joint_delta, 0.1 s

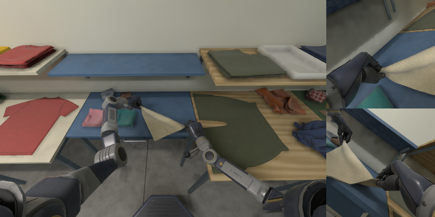R joints 82 39 -127 91 -85 -26 124, 524 -146 874, 68 19 -71, 68 20 70, 0, tips 16 42 125, 22 56 127, 2 50 125, -12 47 122, -28 49 110. L joints -2 44 25 46 32 -60 -55, 685 158 874, 15 -31 -94, -86 42 -27, 0, tips 15 -40 125, 21 -51 126, 4 -51 126, -13 -47 122, -28 -49 109. Torso joints 641. Base. Head 0 48. Camera 112 -1 1500, 67 0 -75, 0 -100 0

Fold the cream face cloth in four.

R458503532450457500568500t505540477i497473487m503489494r500500500l500500500 L504527502425515548464501t505459477i497525488m501512493r500500500l500500500 E500500
